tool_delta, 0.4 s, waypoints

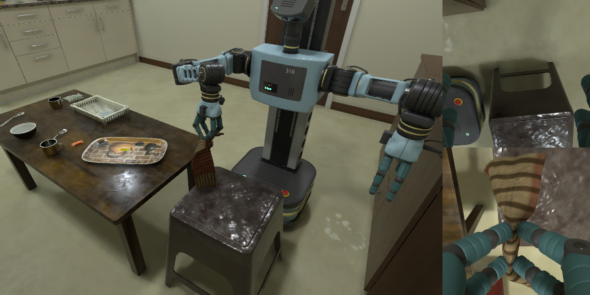R -42 491 777, -7 99 -12, 86 0 -51, 1, tips 18 -9 130, 19 8 131, -19 3 130, -19 -14 130. L 428 427 483, 0 100 0, -61 0 -79, 112, tips 19 66 131, 19 -66 131, -19 -66 131, -19 66 131. Camera 705, 1 57 82, 100 -1 0

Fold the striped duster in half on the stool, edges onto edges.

R499414505501500500499t500525485i500463472m500465472r500537475 L500500500500500500500
